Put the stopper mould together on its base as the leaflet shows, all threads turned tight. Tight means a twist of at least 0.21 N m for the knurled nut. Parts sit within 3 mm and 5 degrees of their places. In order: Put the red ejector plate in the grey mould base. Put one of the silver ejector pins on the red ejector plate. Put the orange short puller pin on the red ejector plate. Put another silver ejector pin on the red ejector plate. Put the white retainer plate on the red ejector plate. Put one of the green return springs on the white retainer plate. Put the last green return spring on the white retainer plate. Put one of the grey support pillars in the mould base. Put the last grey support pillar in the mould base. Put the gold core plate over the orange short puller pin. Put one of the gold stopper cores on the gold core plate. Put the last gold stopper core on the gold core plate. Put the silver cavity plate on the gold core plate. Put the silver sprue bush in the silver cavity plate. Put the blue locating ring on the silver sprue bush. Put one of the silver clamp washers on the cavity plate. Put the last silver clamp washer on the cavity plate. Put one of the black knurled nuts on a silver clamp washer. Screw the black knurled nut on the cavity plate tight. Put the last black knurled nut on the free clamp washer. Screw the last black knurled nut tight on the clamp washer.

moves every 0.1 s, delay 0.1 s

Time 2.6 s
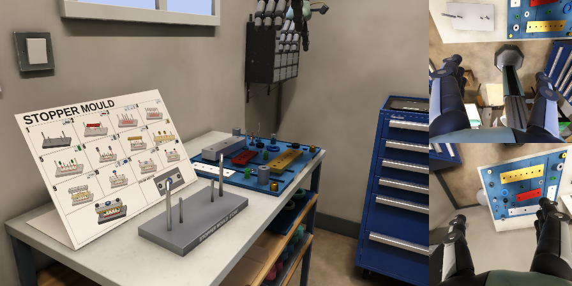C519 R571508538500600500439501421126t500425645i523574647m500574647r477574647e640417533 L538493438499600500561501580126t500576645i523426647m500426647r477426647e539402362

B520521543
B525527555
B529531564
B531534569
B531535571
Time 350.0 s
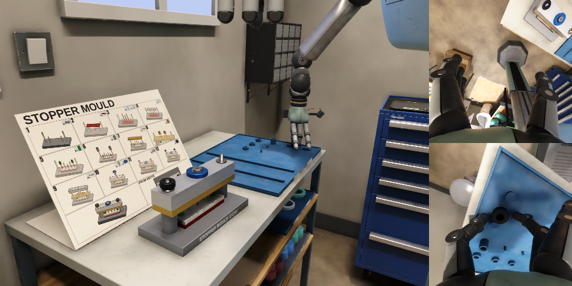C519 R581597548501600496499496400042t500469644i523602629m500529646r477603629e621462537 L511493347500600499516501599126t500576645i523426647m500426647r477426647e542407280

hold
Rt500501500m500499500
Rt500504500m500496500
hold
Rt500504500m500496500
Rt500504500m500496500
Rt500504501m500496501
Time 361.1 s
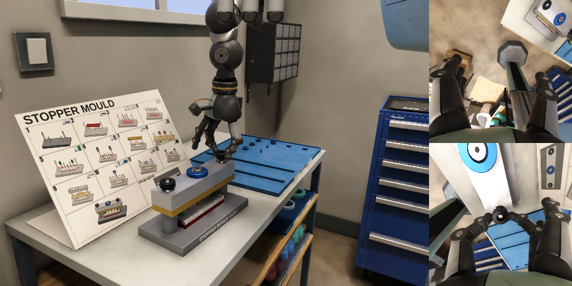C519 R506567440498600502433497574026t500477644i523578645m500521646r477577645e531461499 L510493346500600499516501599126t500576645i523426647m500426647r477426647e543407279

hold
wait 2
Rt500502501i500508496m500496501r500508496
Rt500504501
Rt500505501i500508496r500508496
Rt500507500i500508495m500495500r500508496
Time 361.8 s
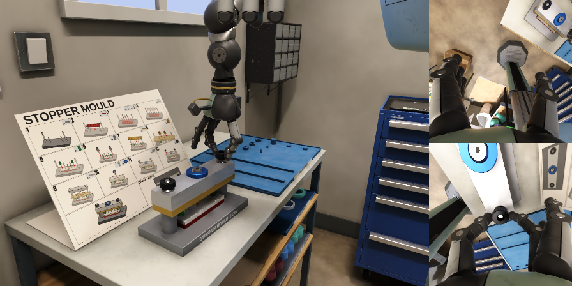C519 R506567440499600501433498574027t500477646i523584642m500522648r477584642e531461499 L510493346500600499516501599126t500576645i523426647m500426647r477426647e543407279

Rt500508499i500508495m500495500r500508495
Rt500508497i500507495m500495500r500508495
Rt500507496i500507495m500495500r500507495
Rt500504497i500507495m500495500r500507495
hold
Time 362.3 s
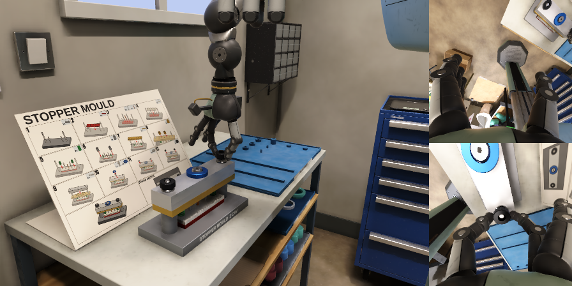C519 R506567440499600501433499574027t500479645i523595635m500524650r477595635e531461499 L511493346500600499516501599126t500576645i523426647m500426647r477426647e543407279

hold
hold
R501499501500511500500t500501500i500504496r500505495
R501499501500524500500m500496500
R501500501500537500500t500502500i500505496
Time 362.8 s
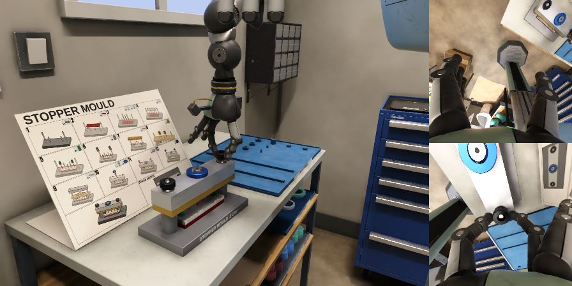C519 R506567440499600501442498582028t500478645i523600632m500523650r477600630e532462499 L510493346500600499516501599126t500576645i523426647m500426647r477426647e543407279

R501500500499547500500t500504499i500505495
R501500501499551500500t500506499i500504496e501508500
R501500501500552501500t500507498i500501499m500496500
R501500501500552501500e500501500
R501500501499553500500e499497499
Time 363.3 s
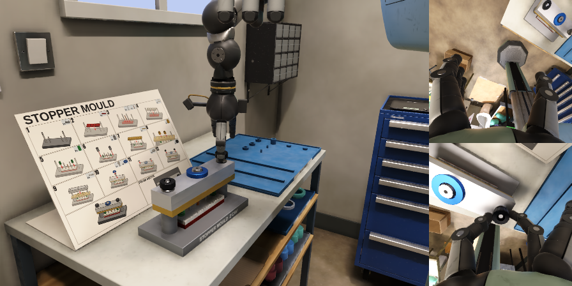C519 R506568440499600502528499596028t500478645i523604628m500523651r477602629e532466500 L510493346500600499516501599126t500576645i523426647m500426647r477426647e543407279

R501499501499553500500
R502499501500553500500e500501500
R502500502500552500500e499497499
R502500502500552501500t500501500
R503499501500552501500t500501499m500496500e500501500
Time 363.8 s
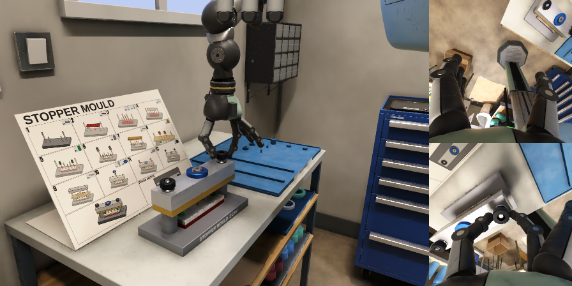C519 R505568440499600501596500527028t500478645i523604628m500523651r477602629e533466500 L510493346500600499516501599126t500576645i523426647m500426647r477426647e543407279

R502499501499552500500t500502499e499497499
R502500501499552500500t500505498
R502500501500552500500t500507497e500505499
R502499501500552501500t500509497m500497500e498498497
R502499500499552501500
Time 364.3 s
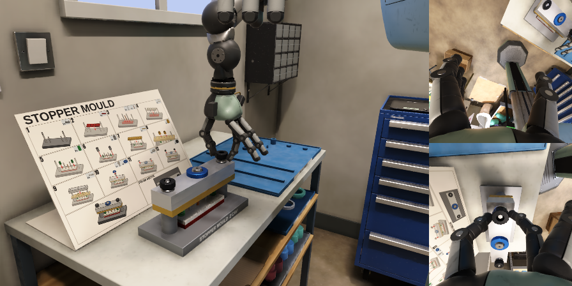C519 R506568440500600502575501434028t500477645i523604628m500523652r477602629e533466500 L510493346500600499516501599126t500576645i523426647m500426647r477426647e543407279

R502499500499552500500e500504499
R502499500499553500500e498495498
R502499499500553501500
R502499499500552501500e500502500
R502499499499552500500e499497499
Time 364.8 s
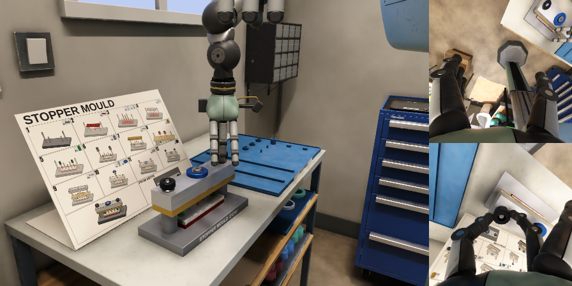C519 R506568441499600502485502401028t500479645i523604628m500524652r477602629e533466500 L510493346500600499516501599126t500576645i523426647m500426647r477426647e543407279

R501498499499552500500
R501499499500553501500e500502500
R501499499500552501500e498498497
R500498499499552501500e499500498
R500499499499551501500
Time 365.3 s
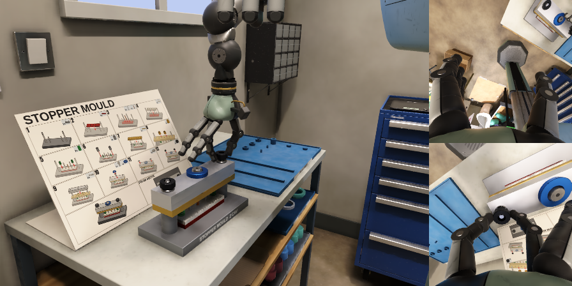C519 R506568440499600502409500459028t500479644i523604628m500524652r477602629e533466500 L511493346500600499516501599126t500576645i523426647m500426647r477426647e543407279

R500499500499543500500
R500498500500534500500e500504499
R500498500500519500500
hold
hold
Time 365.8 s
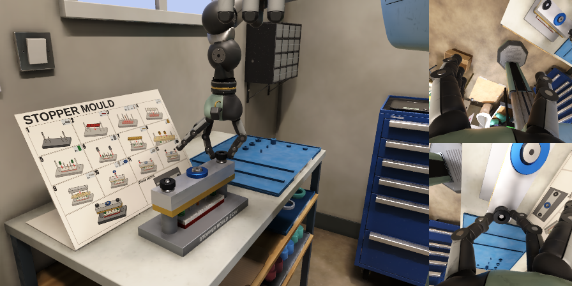C519 R506568440500600501402500519028t500479644i523604628m500524652r477602629e533468501 L510493346500600499516501599126t500576645i523426647m500426647r477426647e543407280

hold
R500499500t500500501m500498499r500501500
Rt500499500m500499500r500500499
Rm500501500r500499501
hold
Rt500500499m500502500
Rt500499500m500502500
Rt500496500m500505499
Rt500491500m500503497
Rt500488500i500499501m500504496
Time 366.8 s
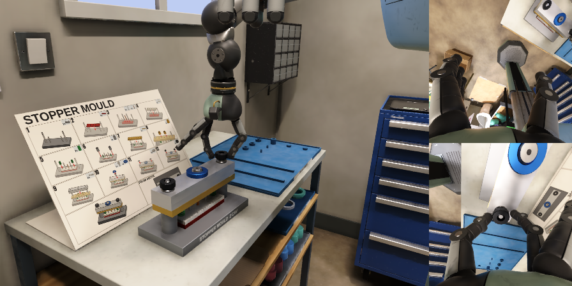C519 R506568440500600501402499518035t500475645i523604628m500528652r477602629e533468501 L510493346500600499516501599126t500576645i523426647m500426647r477426647e543407279

Rt500489500m500504496
Rt500494500m500502497
Rt500498500m500500498
R501500501
Rt500502500
R501500500500494500500
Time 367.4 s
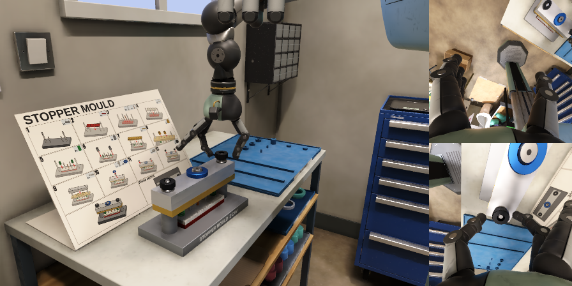C519 R506568440500600501402499518048t500464645i523603629m500529647r477602629e533468501 L510493346500600499516501599126t500576645i523426647m500426647r477426647e543407279

R501500500500484500500t500503500
R501500500500471500500t500503500
R502499501501459500500t500504500
R502499501501451500500e496489496
R501499500500449500500
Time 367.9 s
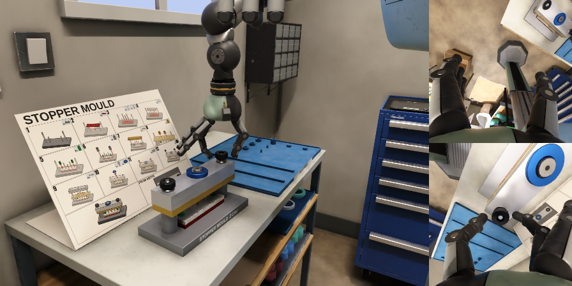C519 R506568440499600502406500467044t500468645i523603629m500529646r477602629e532466500 L510493346500600499516501599126t500576645i523426647m500426647r477426647e543407279

R501499500500449500500
R501499500500449500500e497491496
R501499501501449500500
R501500500501449500500e495488493
R501500500501449499500
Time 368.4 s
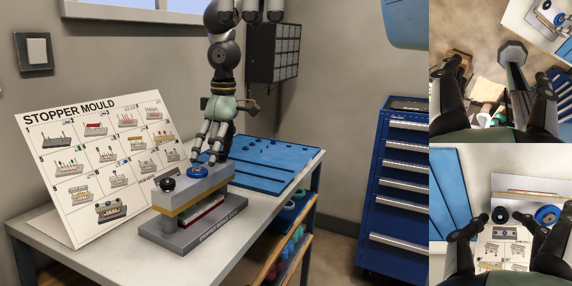C519 R506568440499600502475501403043t500469645i523603629m500529646r477602629e531460498 L510493346500600499516501599126t500576645i523426647m500426647r477426647e543407279

R501498500500449499500
R502499500500449500500
R502500501500449500500e497487495
R501499501500449500500
R500499501501449500500
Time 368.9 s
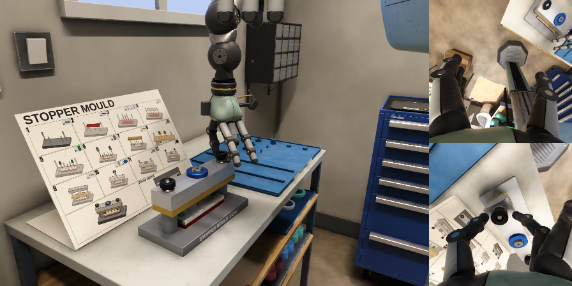C519 R506568440499600501566501425043t500469645i523603629m500529646r477602629e529453496 L510493346500600499516501599126t500576645i523426647m500426647r477426647e543406280

R502500500501449500500
R501499499500449500500e499496498
R501499501500449499500
R501499501501449499500e499501498
R501499500501449500500e500504501
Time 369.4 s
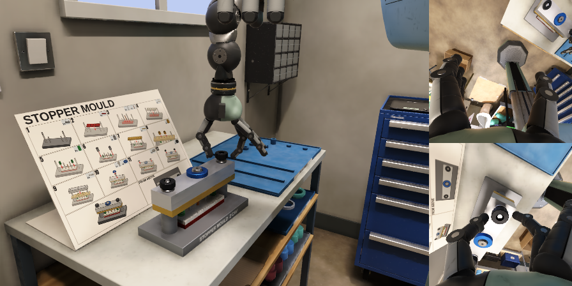C519 R506568440500600501599500512043t500469645i523603629m500529646r477602629e528451494 L510493346500600499516501599126t500576645i523426647m500426647r477426647e543407279

R502500500500449500500
R501500501500449500500e500499500
R501499500500449500500
R501499500500449500500e500501500
R501499501501449500500e500504501
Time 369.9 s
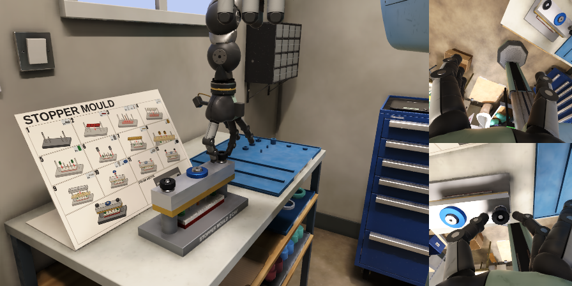C519 R506568440499600501545499589043t500469645i523603629m500529646r477602629e529451494 L510493346500600499516501599126t500576645i523426647m500426647r477426647e543407279

R502500501501449500500
R501499500500449500500e500502500
R501499500500450499500
R501499501500449499500
R501499500500454500500
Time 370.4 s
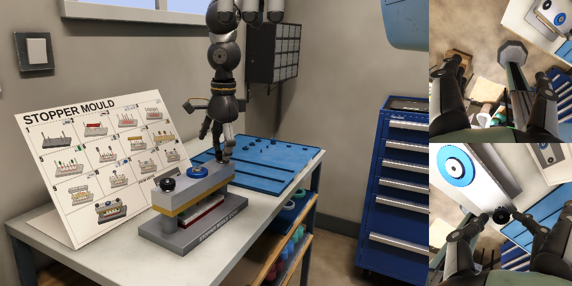C519 R506568440500600501452499587043t500469645i523603629m500529646r477602629e528450493 L510493346500600499516501599126t500576645i523426647m500426647r477426647e543407279

R501499500500462500500
R502499501501474500500
R501499501500488501500
hold
hold
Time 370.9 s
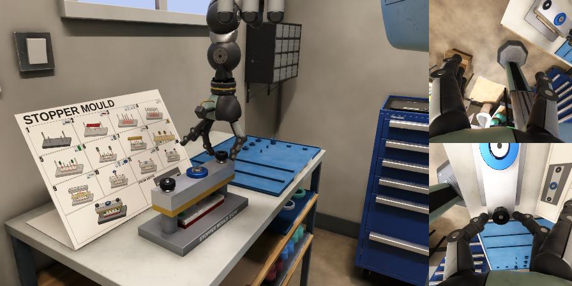C519 R506568440499600501415498553043t500469645i523603629m500529646r477602629e528447491 L510493346500600499516501599126t500576645i523426647m500426647r477426647e543407279

Rt500509500i500501499m500490500r500501499
Rt500510500m500493502
Rt500508500m500492502
Rm500491501
Rt500503499m500490500
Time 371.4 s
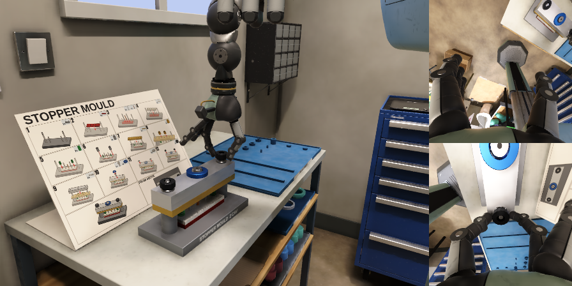C519 R506568440499600501415498553028t500477645i523604628m500523649r477603628e528447492 L510493346500600499516501599126t500576645i523426647m500426647r477426647e543407279

Rt500505499m500489499
R502500500t500507498m500488498
Rt500509498
Rt500510498
Rt500511497
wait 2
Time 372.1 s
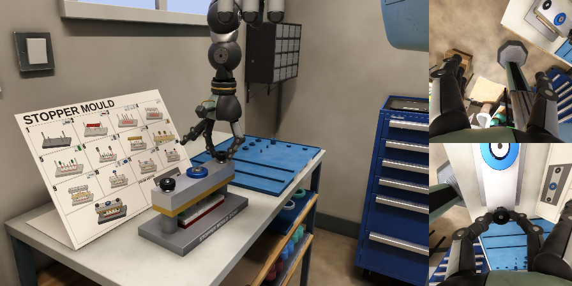C519 R506568440499600501415498553026t500479645i523604628m500522650r477603628e528447491 L511493346500600499516501599126t500576645i523426647m500426647r477426647e543407279

R501500501500512499500
R501500501500525499500
R501500501499538500500
R501500501499549501500
R501500501500553501500
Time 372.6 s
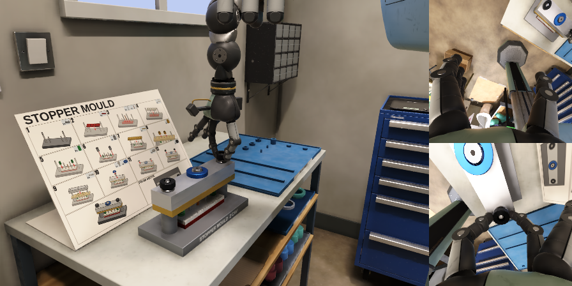C519 R506568440499600501456498590026t500479645i523604628m500522650r477603628e529451494 L510493346500600499516501599126t500576645i523426647m500426647r477426647e543407279

R501500501500553500500
R502500501499554500500e503512506
R502500501499554500500
R502500501499554500500
R502500501499554501500
